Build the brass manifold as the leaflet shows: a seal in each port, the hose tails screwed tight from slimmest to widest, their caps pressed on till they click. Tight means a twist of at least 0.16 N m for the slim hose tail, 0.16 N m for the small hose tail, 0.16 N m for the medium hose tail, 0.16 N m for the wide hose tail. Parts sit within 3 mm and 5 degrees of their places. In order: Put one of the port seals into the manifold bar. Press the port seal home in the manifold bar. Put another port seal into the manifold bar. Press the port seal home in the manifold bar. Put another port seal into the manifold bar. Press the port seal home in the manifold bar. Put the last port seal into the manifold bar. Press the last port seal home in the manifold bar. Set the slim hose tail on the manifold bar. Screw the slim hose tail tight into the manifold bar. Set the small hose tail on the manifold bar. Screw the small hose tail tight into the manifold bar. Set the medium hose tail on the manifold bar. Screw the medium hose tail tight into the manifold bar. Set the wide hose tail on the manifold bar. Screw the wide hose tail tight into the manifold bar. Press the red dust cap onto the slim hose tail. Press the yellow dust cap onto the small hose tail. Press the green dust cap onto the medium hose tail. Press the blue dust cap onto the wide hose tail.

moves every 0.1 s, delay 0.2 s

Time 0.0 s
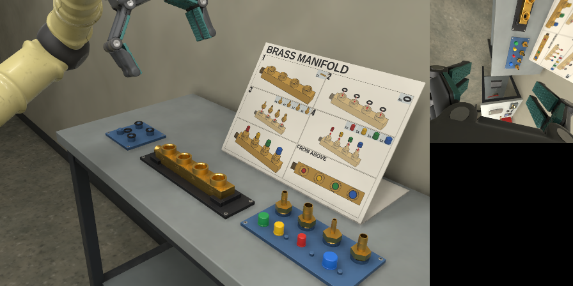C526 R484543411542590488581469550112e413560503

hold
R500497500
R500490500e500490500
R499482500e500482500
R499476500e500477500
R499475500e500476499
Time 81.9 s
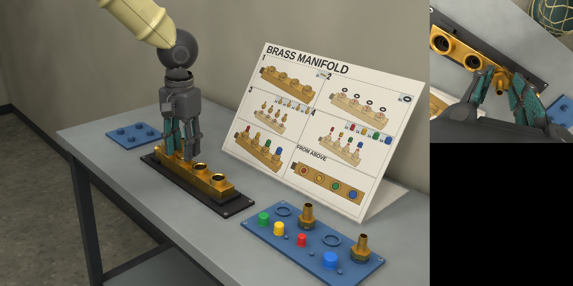C526 R479617481500600500414500551041e394477455

R500499501500445500500
R500499501499445499500e528495459
R500499500499445499500
R500500500499445500500
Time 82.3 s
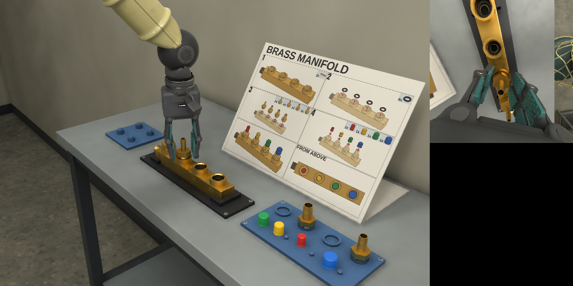C526 R480617481500600500404500473041e405473439

R500500500499445500500
R500499500500445499500e531506458
R499499500500445499500
R499500500499446500500e531512460
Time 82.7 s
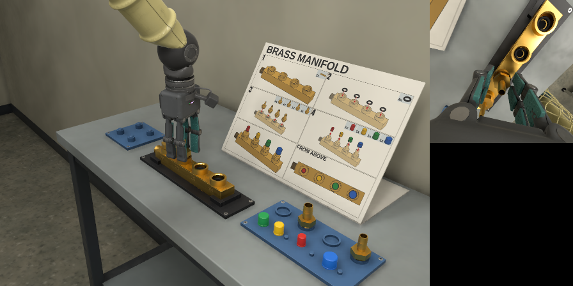C526 R480617481500600500447500415041e418473422

R500500500499446500500
R500500500499445499500
R500500500500446499500e531519464
R499500501500446500500
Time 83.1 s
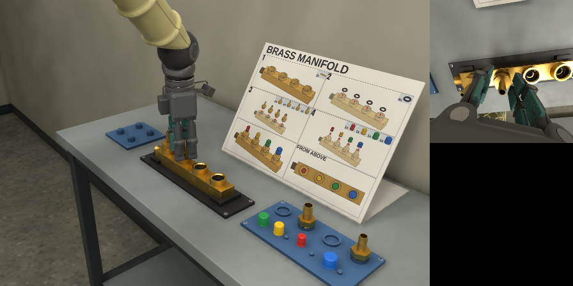C526 R480616481500600500538500407041e431478404

R500500500499445500500e530525466
R500500500499445499500
R499500500499445499500e526527472
R499500500499446499500
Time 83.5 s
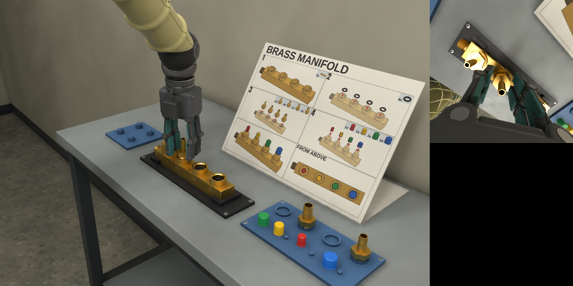C526 R480616481500600500594500466041e444487389

R500500500500446499500e523528476
R500500500499445500500
R500500500499445499500
R499500500499445499500e518526483
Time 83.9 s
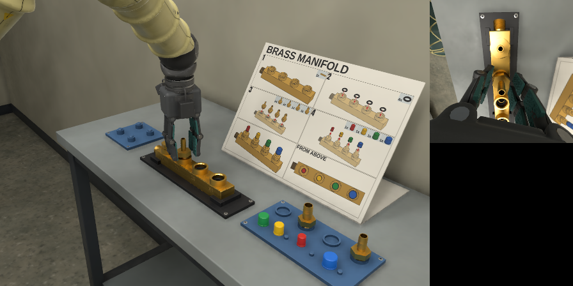C526 R479616481500600500589500547041e455499378

R499499500499446499500
R500500500500446500500
R499500501500447500500e513523489
R499500500499448499500
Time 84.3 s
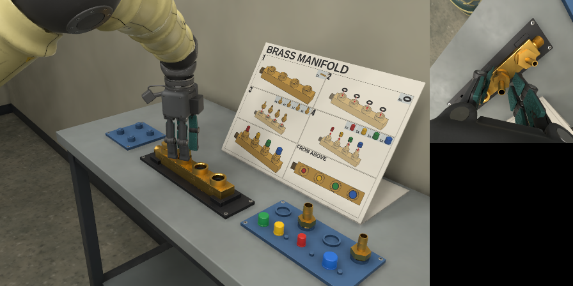C526 R480616480500600500525500597041e463510371

R500500500499448499500e510519492
R500500500499447499500
R499500500499451499500e509517493
R499499500500470500500
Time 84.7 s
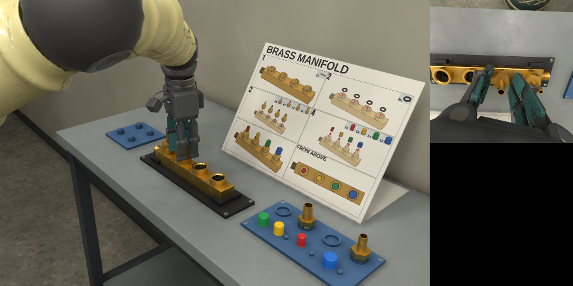C526 R480616481500600500448500585041e467518367

hold
R499500501500499500500
R499500501
R500500500500500500479
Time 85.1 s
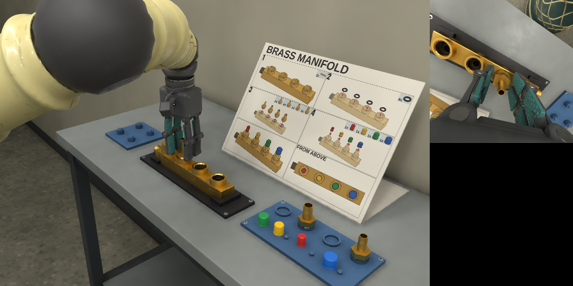C526 R479616480500600500420500561041e470523365

hold
hold
hold
R499500500500504500500
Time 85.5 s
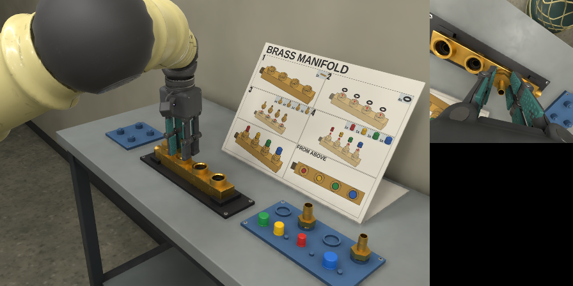C526 R480616481500600500420500561030e470523365

R499500500500522500500
R499500500500542501500
R499500501501551501500e492484506
R499500501501552501500
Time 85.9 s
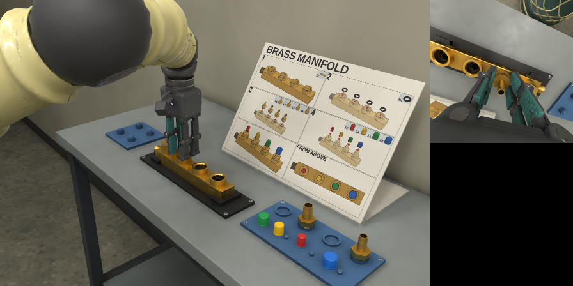C526 R480616481500600500436500577030e469522365

R499500501501553501500e490482507
R499500501501553501500
R499500501501553501500
R499500500501554501500e486479511
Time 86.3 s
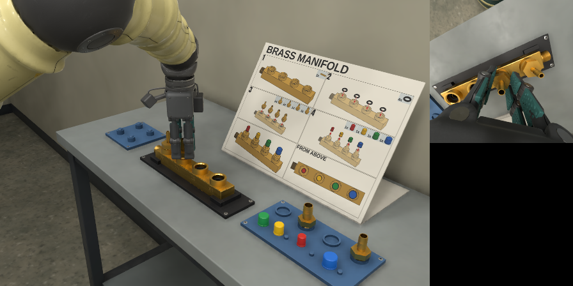C526 R480616481500600500511500599030e465514369

R499500501501555500500
R499500501501555500500e483476515
R499499501501555501500
R499499501501554501500
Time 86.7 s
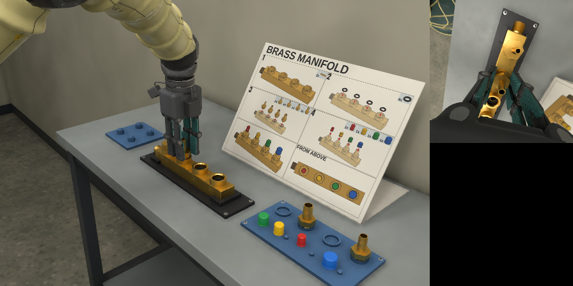C526 R480616480500600500581500559030e459504374

R499499501501555501500e478473523
R499499501500556501500
R499499501500556501500e474475528
R499499501501555501500
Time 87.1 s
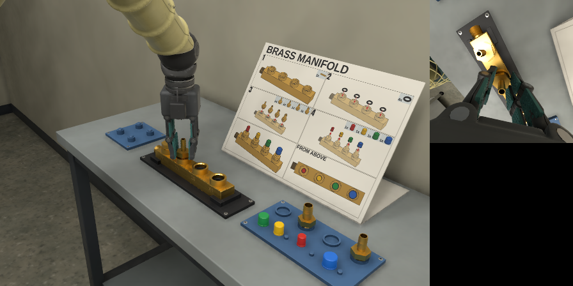C526 R480616480500600500598500480030e450493383

R499499501501554501500
R499499501501554501500e472479534
R499499501500555501500
R499499501501555501500e470484536
